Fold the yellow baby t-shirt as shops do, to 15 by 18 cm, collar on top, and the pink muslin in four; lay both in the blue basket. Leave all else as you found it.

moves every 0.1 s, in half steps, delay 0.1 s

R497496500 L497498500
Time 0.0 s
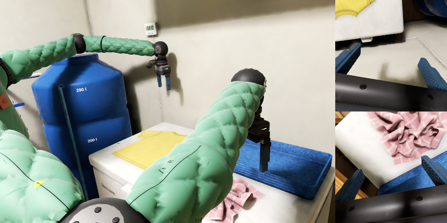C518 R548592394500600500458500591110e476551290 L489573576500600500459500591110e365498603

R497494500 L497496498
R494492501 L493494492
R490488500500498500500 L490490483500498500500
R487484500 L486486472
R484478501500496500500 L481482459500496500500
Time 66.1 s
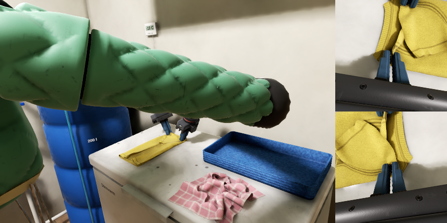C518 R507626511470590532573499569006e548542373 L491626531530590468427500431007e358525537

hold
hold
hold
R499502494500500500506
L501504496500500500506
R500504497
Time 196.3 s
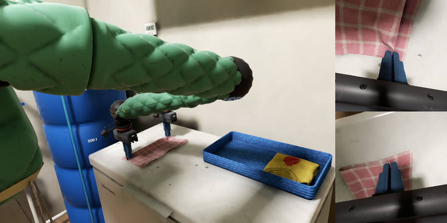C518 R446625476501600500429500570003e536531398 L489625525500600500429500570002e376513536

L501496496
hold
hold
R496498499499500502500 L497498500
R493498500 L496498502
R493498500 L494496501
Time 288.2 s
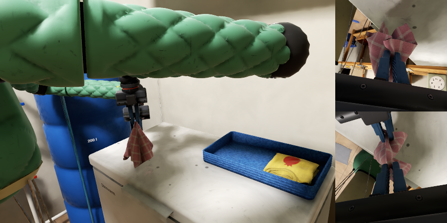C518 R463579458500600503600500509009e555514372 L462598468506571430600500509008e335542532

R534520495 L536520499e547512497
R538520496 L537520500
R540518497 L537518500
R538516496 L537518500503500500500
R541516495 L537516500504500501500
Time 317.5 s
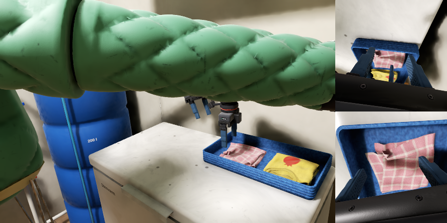C518 R553610463500600500557500582100e563523340 L534594500524591466581501559060e394532526

R494500498500496500494
R495500496500490500500
R495500496498486499487
R492502494498482499500
R489504494500478500491
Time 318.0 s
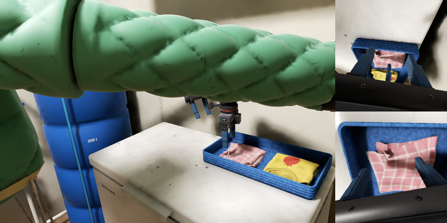C518 R553611462500600500550500587087e563523340 L534594500524591466581501559060e394532526

R490506493500474500500
R489506492500470500490
R489506492500468500500
R489506492500468500491
R488506493500468500500
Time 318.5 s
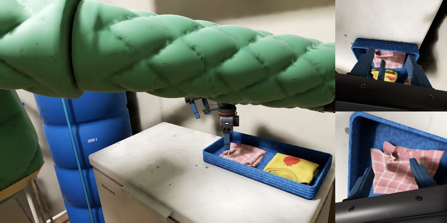C518 R551613460500600500524500597060e563523339 L534594500524591466581501559060e394532526

R488506493498470499491
R489506492498468499500
R489506492500468500491
R489506492500470500500e498502513
R489506492500470500495
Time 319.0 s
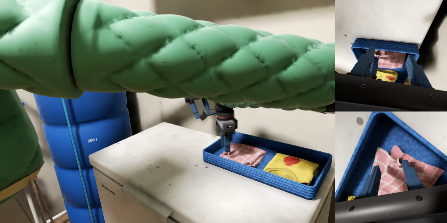C518 R548616458500600499494501600041e563523338 L534594500524591466581501559060e394532526

R489508494500474500500
R491514496500480500500
R494518498
R497522498
R496522499
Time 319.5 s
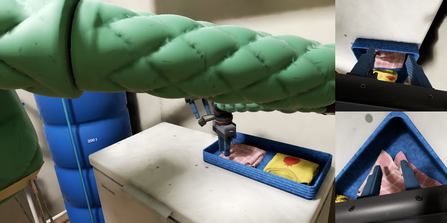C518 R547620457500600499477501597036e563523338 L534594500524591466581501559060e394532526

R496518499
R498514499
R498510499
R498506499
hold
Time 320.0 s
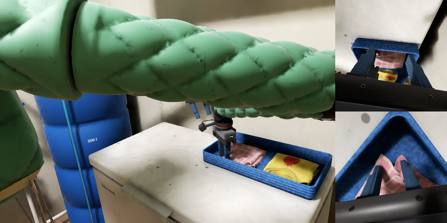C518 R547625457500600499477501597036e562526339 L534594500524591466581501559060e394532526

R497498500
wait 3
R497498498
R497500498
R497502500
R497502500
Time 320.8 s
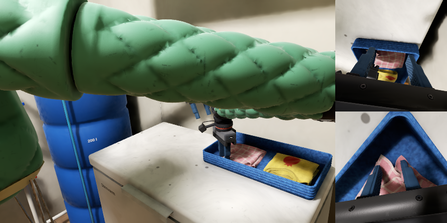C518 R547626457500600499477501597036e562527338 L534594500524591466581501559060e394532526

R497502500
R497504500
R497502500500498500497
R498502499500498500509
R498502499500500500490
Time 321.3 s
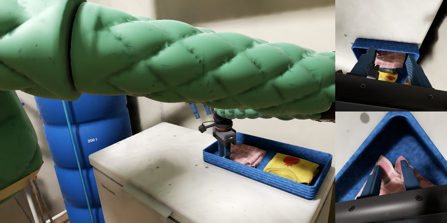C518 R547626457500600499476501597037e562527339 L534594500524591466581501559060e394532526

hold
R496502499
R496502499500500500506
hold
hold
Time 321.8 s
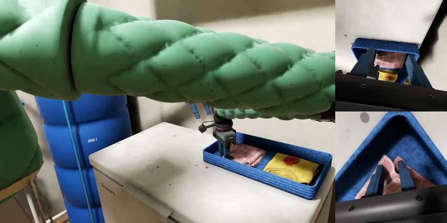C518 R547626457500600499477501597027e562527339 L534594500524591466581501559060e394532526

hold
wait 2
R496502499500500500496
hold
R496502502500500500493
R495502504
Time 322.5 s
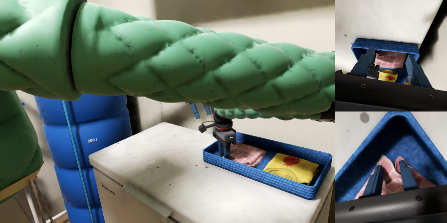C518 R547626457500600499477501597029e562527339 L534594500524591466581501559060e394532526

R495502504500500500496
R495500504
R495502504500500500496
R495502504
R495500504502500501496
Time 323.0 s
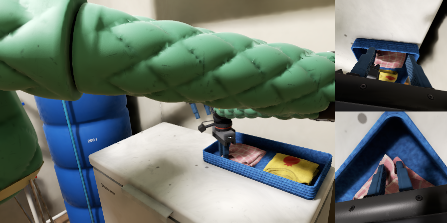C518 R546626458500600499477502597021e561527340 L534594500524591466581501559060e394532526

R495502504
R495502504500500500496
R496502505
hold
hold
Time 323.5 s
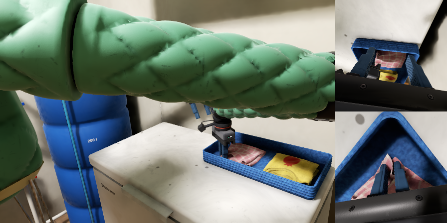C518 R546626459500600499477501597014e561527341 L534594500524591466581501559060e394532526

R497500500
hold
hold
R496502499
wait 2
R497498500
R496494499
R496484499
R497474500500500500503
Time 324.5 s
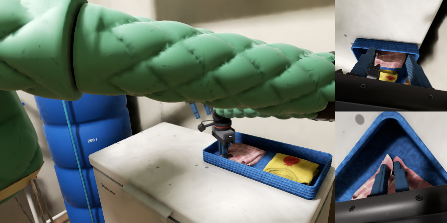C518 R546626459500600499477501597013e561527341 L534594500524591465581501559060e394532526

R497468500
R496466499500502500521
R500464503501510498500
R506466505501520498520
R508470503500524500500
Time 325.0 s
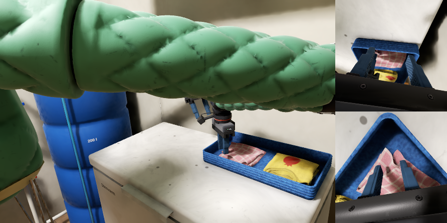C518 R547618459501600500482501598045e562524340 L534594500524591466581501559060e394532526

R508470503500526500519
R509470504500528500500
R508470503500526500519
R508470503500526500500
R506470505500526500513
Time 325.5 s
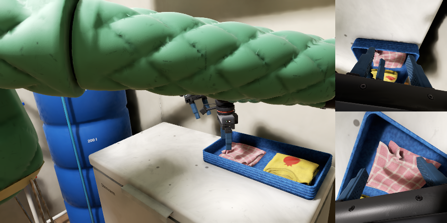C518 R550610461500600500507500600093e563521339 L534594500524591466581501559060e394532526

R505474504501522498500
R505478504501518498504
R503484502500512500500
R500488503500506500500
hold
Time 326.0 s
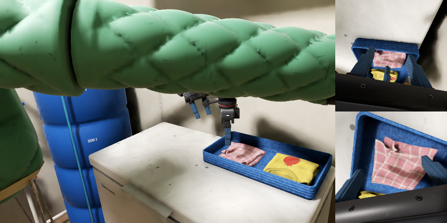C518 R552605461500600500524500597110e563520338 L534594500524591466581501559060e394532526

R497496500500502500500
hold
hold
R497498500500502500496
R498500503500504500483
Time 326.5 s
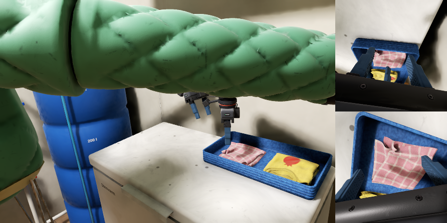C518 R552605462500600500525500597110e563520338 L534594500524591466581501559060e394532526

R498504506501508498500
R498508509501514498481
R498512513500520500500
R497516515500524500479
R498518516500524500500
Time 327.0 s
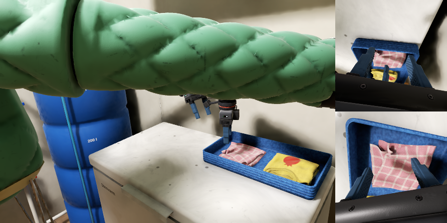C518 R552608464500600500538500593064e563521340 L534594500524591466581501559060e394532526

R498518516500526500479
R498516516500526500500
R500516517500526500479
R500516517501526498500e490516537
R497518518501526498489
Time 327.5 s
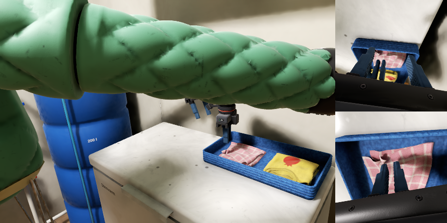C518 R552613469500600500559500580011e561526345 L534594500524591466581501559060e394532526

R498518513500520500500
R497522508500514500500
R498524503
R497524500
R496520499
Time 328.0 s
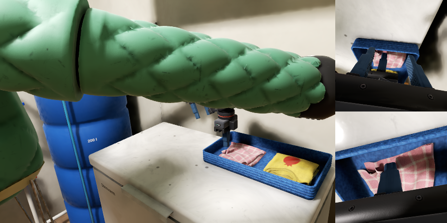C518 R552620472500600500570500571000e559529349 L534594500524591466581501559060e394532526

R496516499
R498510499
R498504499
R495500496
R492500494
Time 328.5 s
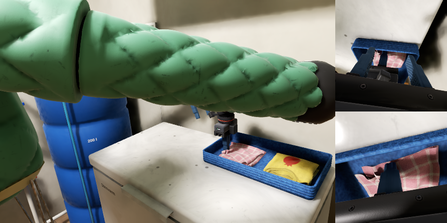C518 R552624472500600500570500572000e559531349 L534594500524591466581501559060e393532526

R490498490
R487498488
R486498489
R486496489
R487496488
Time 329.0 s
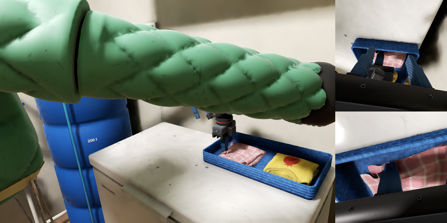C518 R550625469500600501570500572000e559531347 L534594500524591466581501559060e393532526

R487498488
R487500490
R487500490
R487498490
R489498492
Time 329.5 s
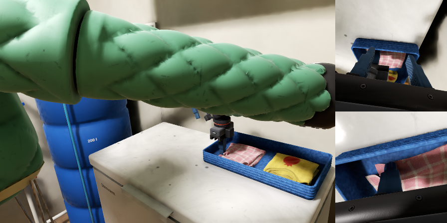C518 R547625466500600500570500572000e559532345 L534594500524591466581501559060e394532526

R492500494
R495500496
hold
R496496499
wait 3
R498498499
R498500499
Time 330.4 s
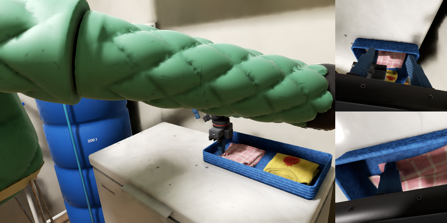C518 R546626465500600500570500572000e560532344 L534594500524591466581501559060e394532526

R497502500
R497502500
R497502500
hold
hold
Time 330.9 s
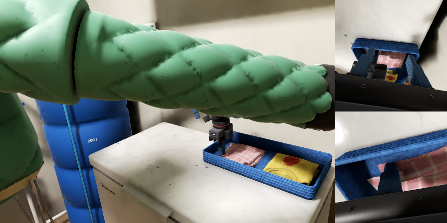C518 R546626465500600500570500572000e559532344 L534594500524591466581501559060e394532526

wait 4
R497498498
R497492498
R497482500
R498472503
R496464502
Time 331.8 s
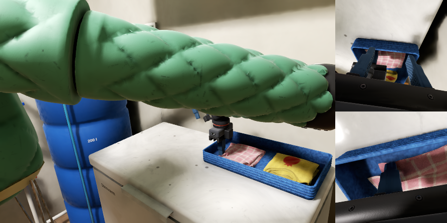C518 R546625465500600500570500572000e560532344 L534594500524591465581501559060e394532526

R496462502500500500524
R501462498500492500500
R508466493500484500540
R512466491500480500536
R513466490498478499540
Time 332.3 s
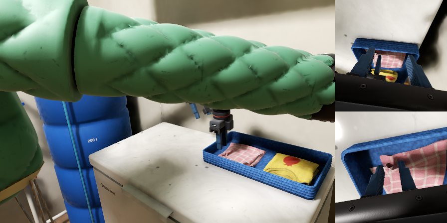C518 R547616465500600501565500576039e561527342 L534594500524591466581501559060e394532526

R512464491498476499528
R510466490500476500529
R510468490500478500500
R509472492500482500508
R504480495500488500500
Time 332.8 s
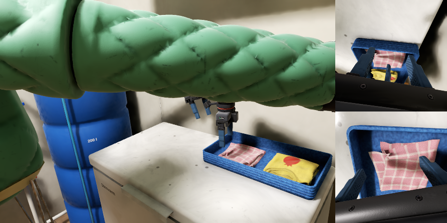C518 R550607462500600500548500588103e563522339 L534594500524591466581501559060e394532526

R502486497499492502500
hold
hold
hold
hold
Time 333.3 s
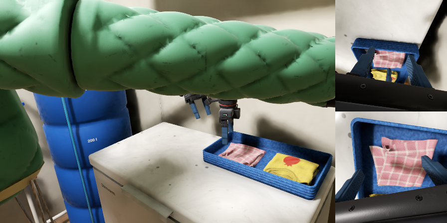C518 R552605461499600500542500591110e563521338 L534594500524591465581501559060e394532526

R496498499500498497497
R494502498500496497489
R492506497500490500500
R491510496500486500485
R489514494500482500500
R488518493500478500485
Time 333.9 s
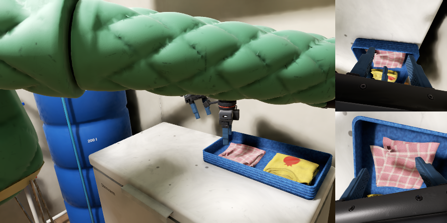C518 R551607461500600500535500594085e563521338 L534594500524591466581501559060e394532526

R488520493500476500500
R488520493500476500486
R488518493501476498500
R488520493500476497491
R489522494498478499500
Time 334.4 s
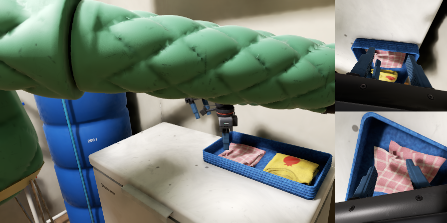C518 R548613459500600500514500599056e563523337 L534594500524591466581501559060e394532526

R491522496500484500500
R494522495500492500500
R497522498e495512521
R497522500
R497522500
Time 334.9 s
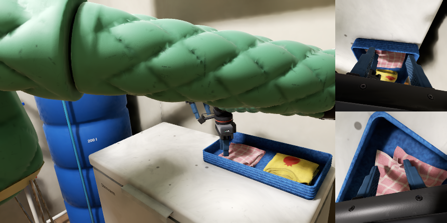C518 R547620458501600500501500600047e562525338 L534594500524591466581501559060e394532526

R498520499
R498514499
R497508500
R497502500
hold
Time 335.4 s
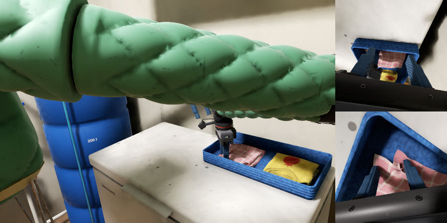C518 R547625458501600500502500600047e561528339 L534594500524591466581501559060e394532526

hold
R496498499
R497500500
R498502499
R498502499
R496502499
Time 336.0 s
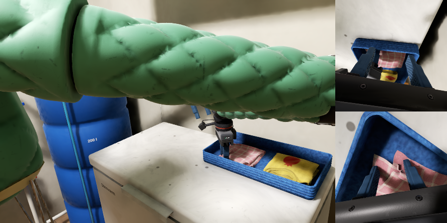C518 R547626458501600500502500600047e561528339 L534594500524591466581501559060e394532526

R496504499
hold
R498502499
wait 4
R496502499500500500496
hold
R497502500
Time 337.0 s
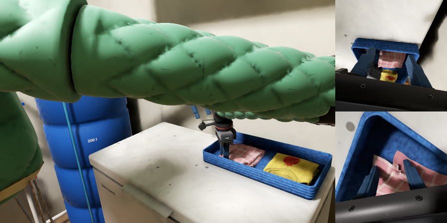C518 R547626458501600500502500600047e561528339 L534594500524591466581501559060e394532526

hold
hold
hold
hold
hold
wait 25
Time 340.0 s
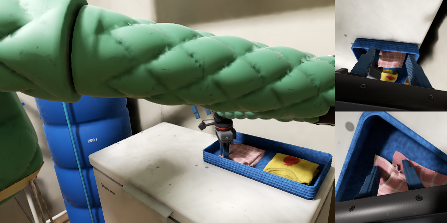C518 R547626458501600500502500600043e561528339 L534594500524591466581501559060e394532526

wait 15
R497504498
hold
R496502499500500500496
hold
hold
hold
hold
hold
R497502500500500500496
hold
